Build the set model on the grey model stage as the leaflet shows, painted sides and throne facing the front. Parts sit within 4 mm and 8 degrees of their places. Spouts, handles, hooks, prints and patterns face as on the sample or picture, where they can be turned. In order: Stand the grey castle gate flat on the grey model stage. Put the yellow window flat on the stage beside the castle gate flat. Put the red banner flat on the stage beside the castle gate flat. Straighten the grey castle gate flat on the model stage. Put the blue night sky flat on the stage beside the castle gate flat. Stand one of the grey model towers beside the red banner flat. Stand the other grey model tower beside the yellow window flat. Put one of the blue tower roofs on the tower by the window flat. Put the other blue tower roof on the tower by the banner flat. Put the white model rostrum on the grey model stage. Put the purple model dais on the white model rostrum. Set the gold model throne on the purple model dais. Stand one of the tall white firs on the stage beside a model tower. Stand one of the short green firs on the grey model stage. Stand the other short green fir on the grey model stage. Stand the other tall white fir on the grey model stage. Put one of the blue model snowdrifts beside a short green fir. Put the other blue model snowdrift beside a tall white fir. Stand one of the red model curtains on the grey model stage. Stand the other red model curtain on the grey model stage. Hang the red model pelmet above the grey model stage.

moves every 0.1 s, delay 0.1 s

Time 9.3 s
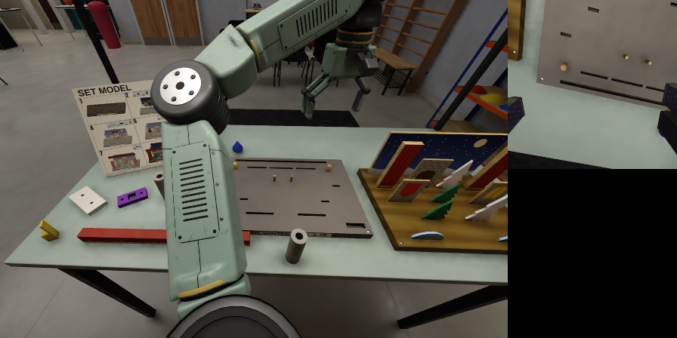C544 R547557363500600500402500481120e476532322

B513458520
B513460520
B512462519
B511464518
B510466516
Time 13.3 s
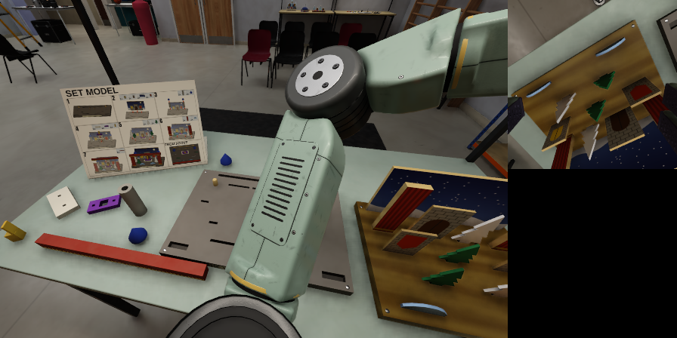C544 R593553269500600501425499567120e524526315

R501501501499499500460
R502504507499492500460
R504507514500485500460
R505509517500481500460e498508507
R505509517500480500460e501512508
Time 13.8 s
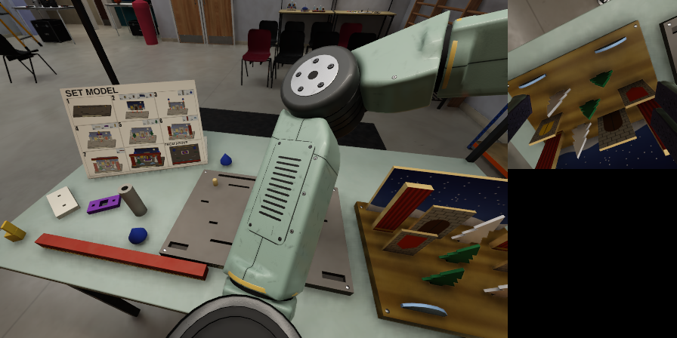C544 R595555272500600500417500556106e523526315

R505510517500480500460
R505510517500480500460
R505509516500480500460
R505509516500481500460
R505509517501480500460
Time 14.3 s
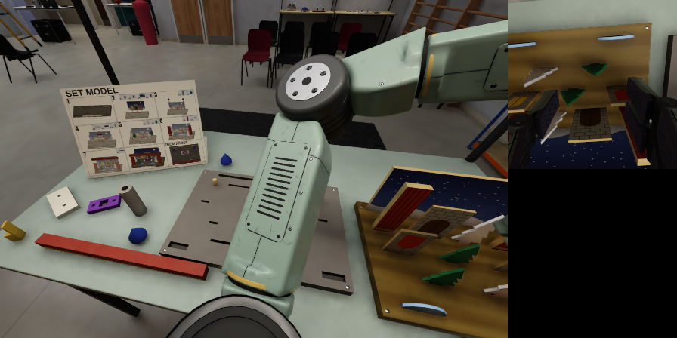C544 R597560281500600499403500523060e521529318

R505509517501481500465e498506505
R505509516500481500500e502513508
R505510516500481499500e500510507
R505509517500480500500
R505508516500481500500
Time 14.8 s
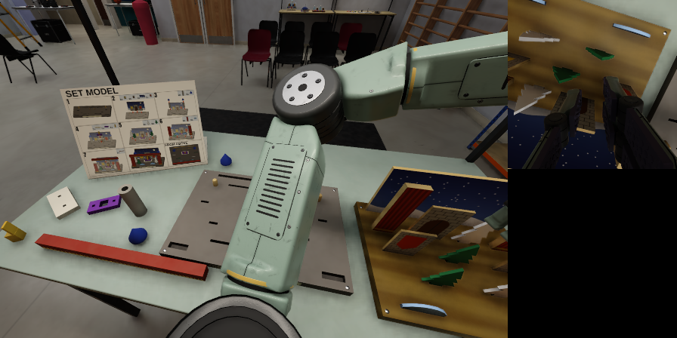C544 R600565289500600500401500488021e520533321

R505509516500481500500
R505510517501480500500
R505509517500480500500
R505509517500480499500
R505509516500481499500e498505503
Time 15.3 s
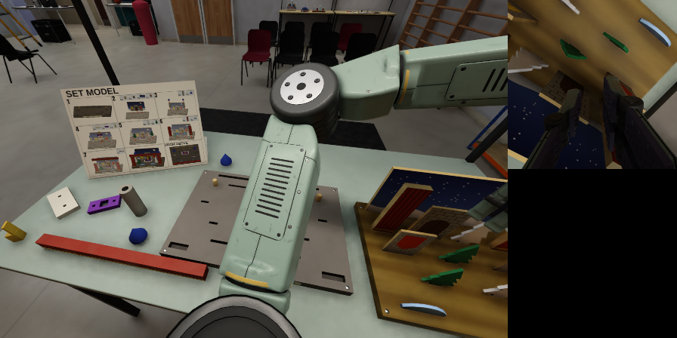C544 R602570298500600499411499454021e519532321

R505509517501481500500e503513506
R505509516500481500500e505512505
R505510516500481500500e501506503
R504510515500480500500
R504511514500480500500
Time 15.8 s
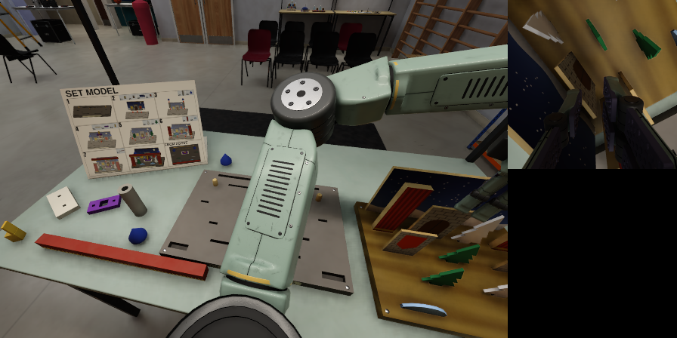C544 R605574306500600500432500427021e519536323

R503512511501481500500
R503514509501481500500
R502516505500481499500
R501520503500480499500
R500523501500481500500e498512506
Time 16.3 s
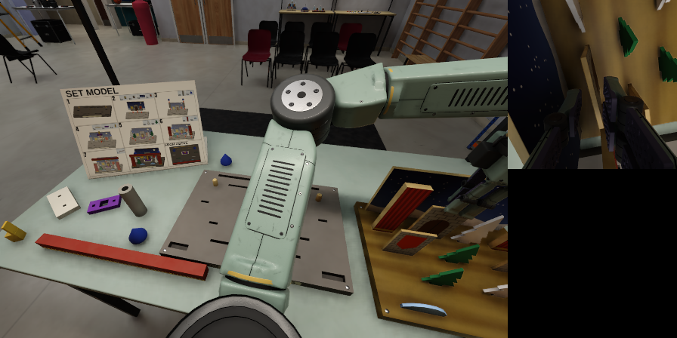C544 R606582311500600500461500408021e519537324

R500524500500483500500e501519509
R500516499500489500500e501516507
hold
hold
hold
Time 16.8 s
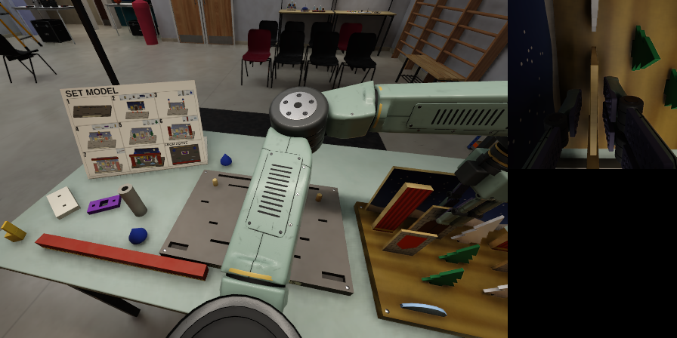C544 R606589311500600500481500402021e518543326

R500500501500500500479
hold
hold
hold
hold
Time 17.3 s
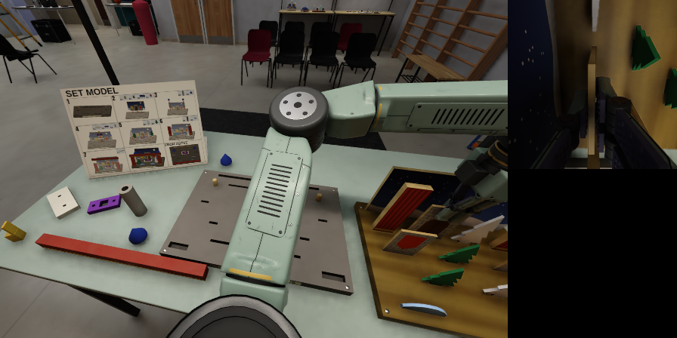C544 R606589311500600500481500402005e518543326

hold
hold
hold
hold
hold
R499488500
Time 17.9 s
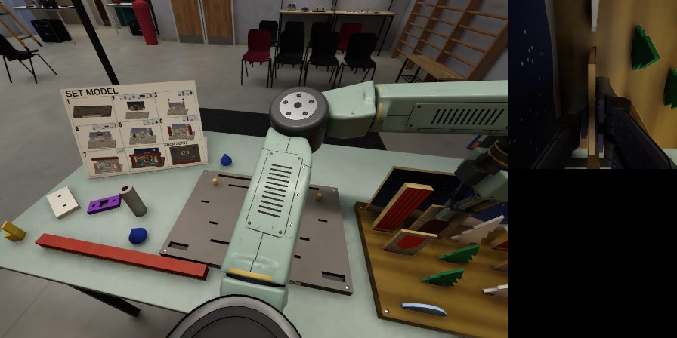C544 R606589311500600500481500402005e518543326

R498474499
R493460494
R486453488
R480451484
R476452482
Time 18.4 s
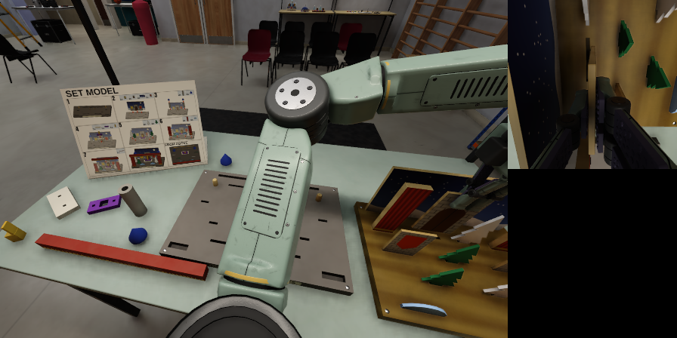C544 R602573308501600501481501402005e517536324

R472459480498500497500
R467467480497500494500
R458483480
R451497481499500500500
R447508487500500504500
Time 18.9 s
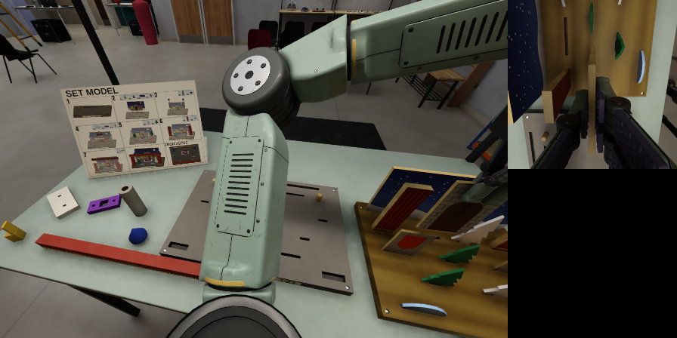C544 R585556298507600499481500402005e502528322

R446512495500500505500
R447513506501500505500
R449512516501500504500e457519505
R452512525
R456512532
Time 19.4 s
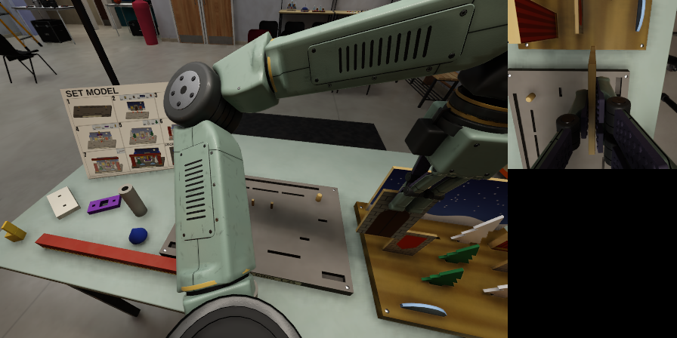C544 R558562300501600501481501402005e479533324

R459512537e453515492
R463512539e455509487
R464512542e457504482
R465512543e463506483
R466512543e467502481
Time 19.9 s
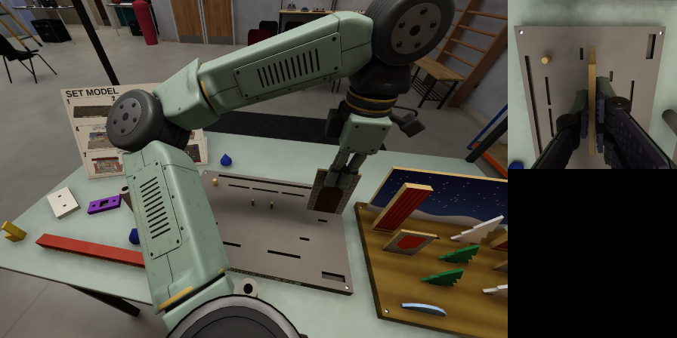C544 R538568319501600500481500402005e456541320

R467511542e472503483
R465511542e473499480
R462512541e476503483
R460513537e477507484
R461516531e478503482
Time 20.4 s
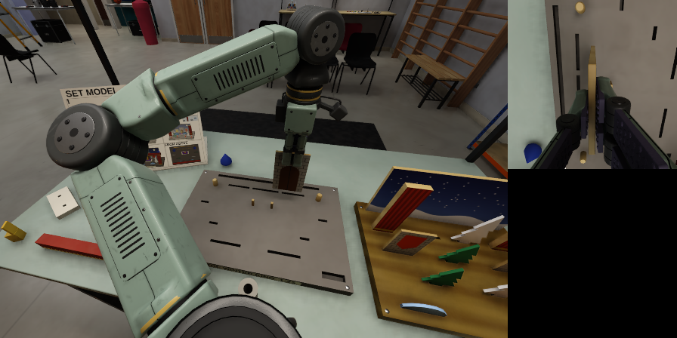C544 R520574341501600500481500402005e441542310

R468523522e481504484
R478527513
R491520505
hold
R500500500
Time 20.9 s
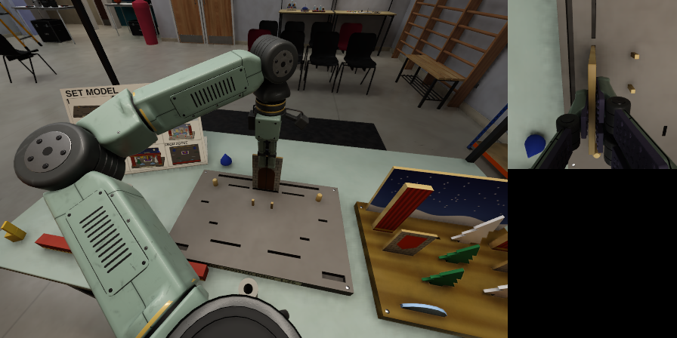C544 R508584349500600500481500402005e432547304

hold
R500500500
R500502499
R500504499
R500505500
R500505500
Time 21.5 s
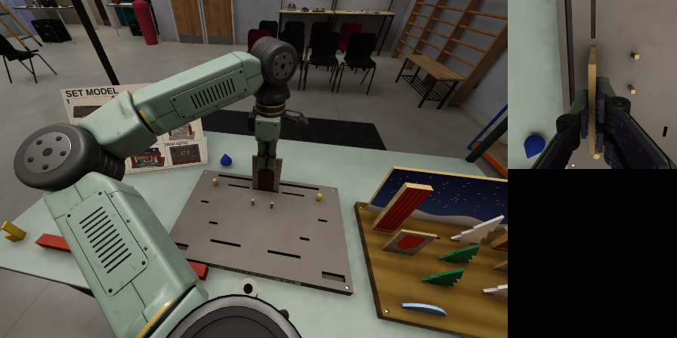C544 R508585349500600500481501402005e432547305

R500505500
R500505500
hold
hold
hold
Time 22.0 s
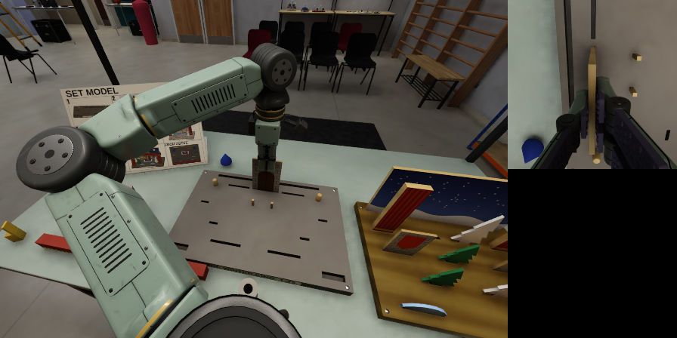C544 R508587349500600500481500402005e432548305

R500504500
R500508500
R500507500
hold
hold
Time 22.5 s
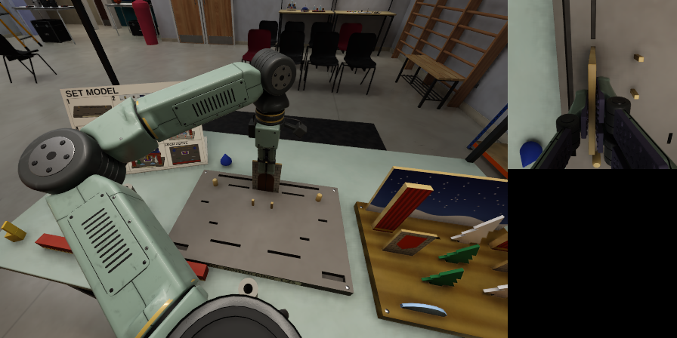C544 R508589349500600500481500402005e431549305

R500501500500500500510
R500500500500500500508
hold
hold
hold
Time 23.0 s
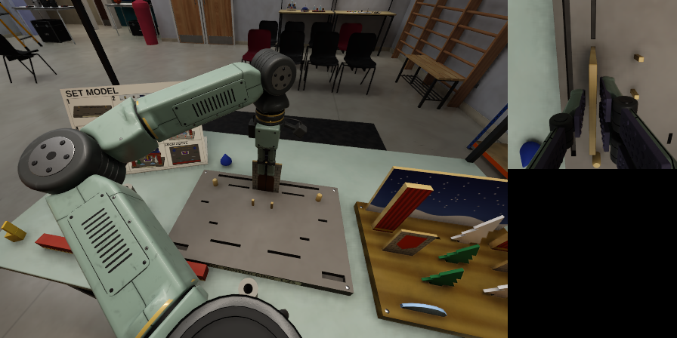C544 R508589349500600500481500402014e431549305

hold
R501479500
R505461498
R521460491
R537472483500500500507
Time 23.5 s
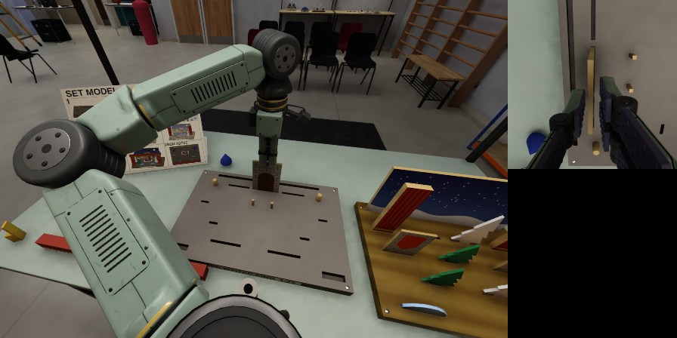C544 R509579348501600501481501402014e433545305

R548482479
R551487477
R551489477
R551489477
R551489478e541494521
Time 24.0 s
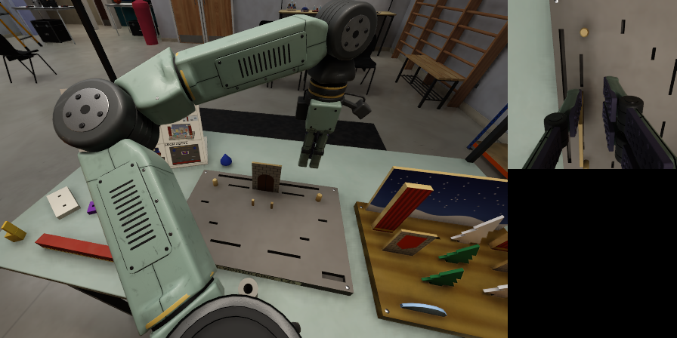C544 R534571337500600501481501402021e448534311

R552488477e545496521
R551489478e547500521
R551489477e549499517
R551489477e550495511
R551490478e552497509
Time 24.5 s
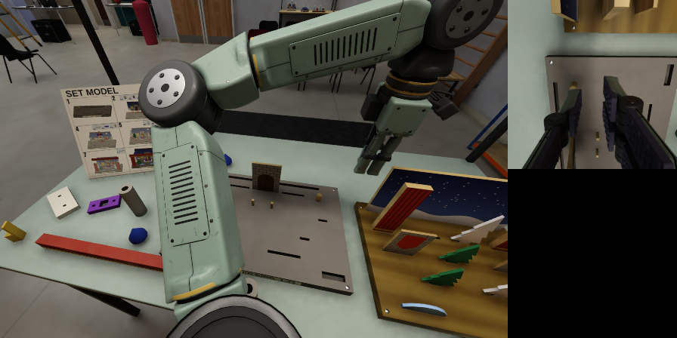C544 R561565325500600500481500402021e472531321

R552492477e554502509
R552497477
R553501477
R552505477
R551511478e551508497
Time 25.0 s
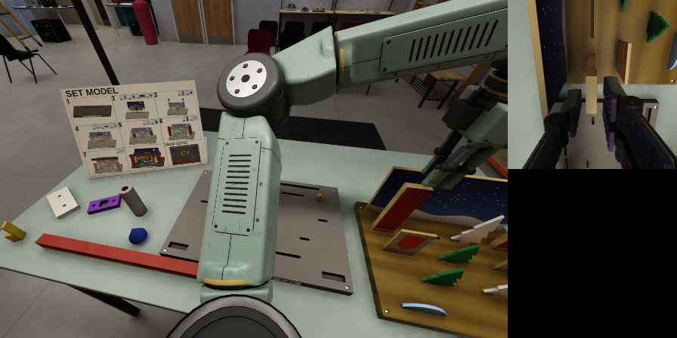C544 R587563313500600500481500402021e500530323

R549516479e551518499
R549520479
R549521478
R550521478
R550521479
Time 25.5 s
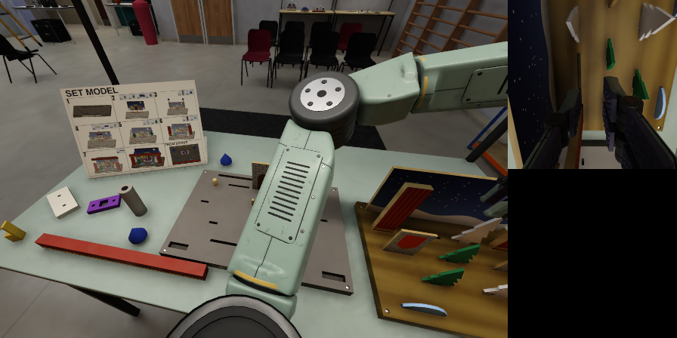C544 R613571302500600500481500402021e526535320

R549520480
R549521479
R545525481
R539531484
R524538491
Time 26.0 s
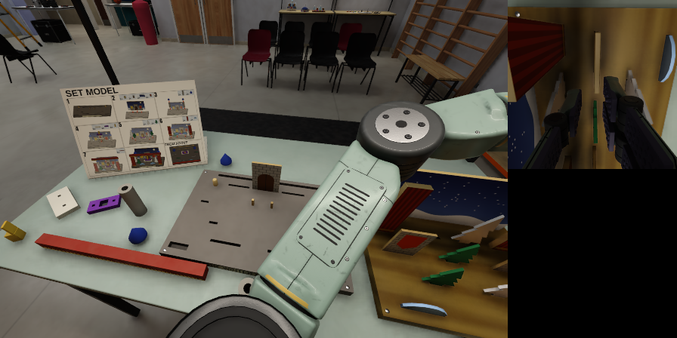C544 R637583291499600500481500402021e549541308

R509539498500500499500
R501527502
R499510502
R500500500
hold
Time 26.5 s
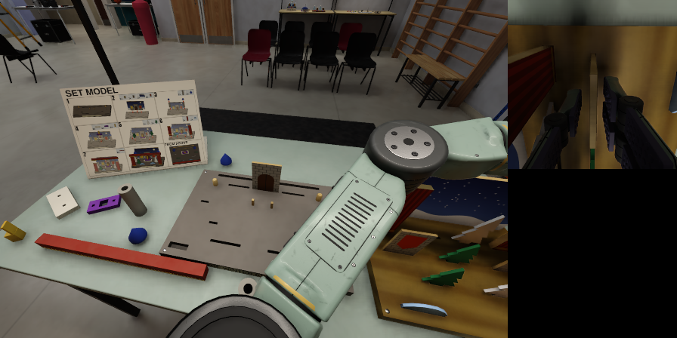C544 R642595289500600500481500402021e554548307

R500500501500500500479
hold
hold
hold
hold
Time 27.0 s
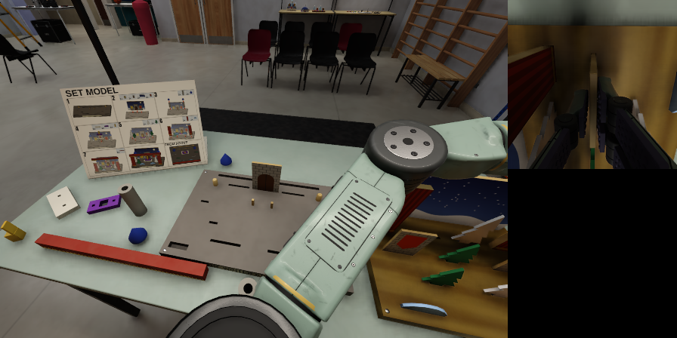C544 R642595289500600500481500402005e554548308

hold
hold
hold
hold
hold
R500488500
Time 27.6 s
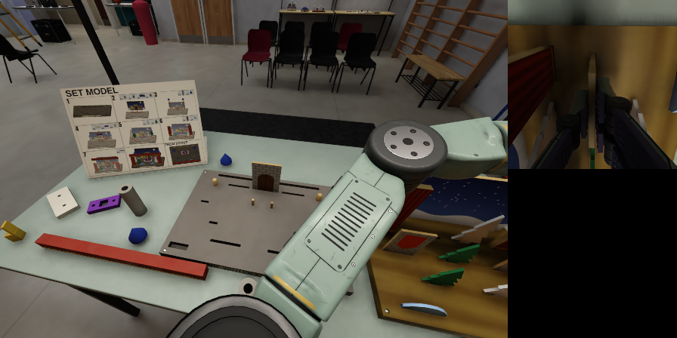C544 R642595289500600500481500402005e554548308

R497474502
R488463509
R477460516
R468461519
R463464519
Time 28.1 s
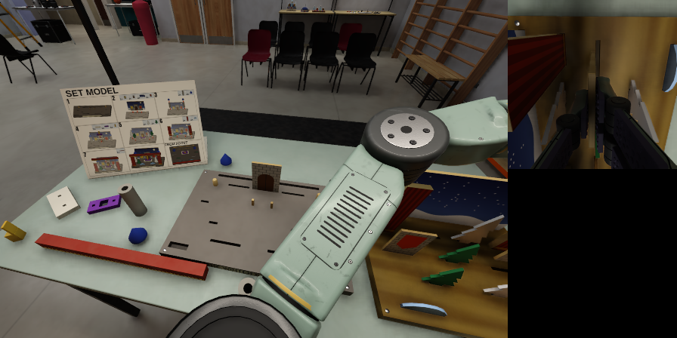C544 R637582293501600500481500402005e550541308

R457471519
R453478517
R448485514
R445490511
R445493508
